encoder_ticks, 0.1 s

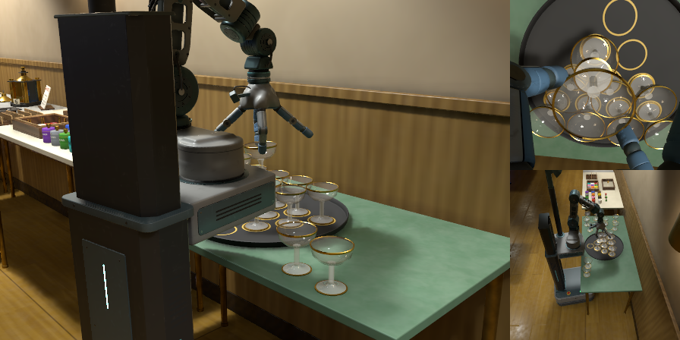R joints -79 91 0 132 0 47 -56, 359 105 930, 0 -1 -100, 72 69 0, 81, tips 0 -51 157, 130 0 132, 0 49 158, -130 0 132. Torso joints 583. Base. Camera -729 -753 1227, 75 61 -26, 62 -78 -2
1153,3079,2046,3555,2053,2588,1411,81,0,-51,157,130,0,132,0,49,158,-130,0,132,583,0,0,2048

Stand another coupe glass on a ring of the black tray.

1109,3012,2052,3556,2047,2586,1456,66,0,-46,156,130,0,132,0,42,157,-130,0,132,583,0,0,2048
